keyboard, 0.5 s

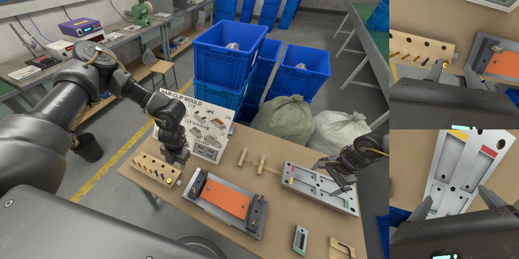R 570 671 283, 0 100 0, -15 0 99, 110. L -76 614 332, 0 100 0, 88 0 -47, 50. Base. Camera 753, 0 75 66, 100 0 0

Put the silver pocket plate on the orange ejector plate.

R> d1 f1 x46
